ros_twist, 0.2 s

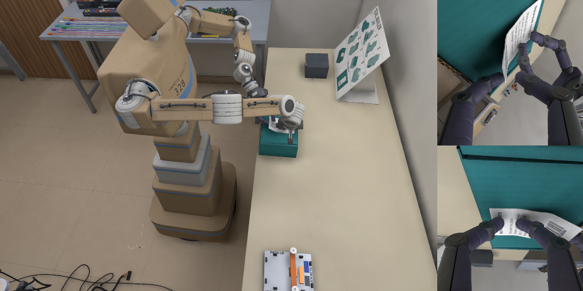R 523 -35 893, 0 50 -86, -100 -1 -1, 14, tips 0 -16 145, 0 15 146. L 446 -14 912, 56 -66 -51, 67 0 74, 13, tips 0 15 146, 0 -14 147. Base. Camera 457 -879 1822, -17 60 -78, 98 17 -9

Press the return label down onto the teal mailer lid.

right_twist: {linear: {x: -0.013, y: 0.000, z: 0.003}, angular: {x: 0.00, y: 0.00, z: 0.00}}
right_gripper: {position: 0.033}
right_thumb: {thumb_x: 0.000, thumb_y: -0.028, thumb_z: -0.002}
right_index: {index_x: 0.000, index_y: 0.017, index_z: -0.001}
left_twist: {linear: {x: 0.000, y: -0.002, z: 0.000}, angular: {x: 0.00, y: 0.00, z: 0.00}}
left_gripper: {position: 0.013}
left_thumb: {thumb_x: 0.000, thumb_y: 0.000, thumb_z: 0.000}
left_index: {index_x: 0.000, index_y: 0.000, index_z: 0.000}
cmd_vel: {linear: {x: 0.000, y: 0.000}, angular: {z: 0.00}}
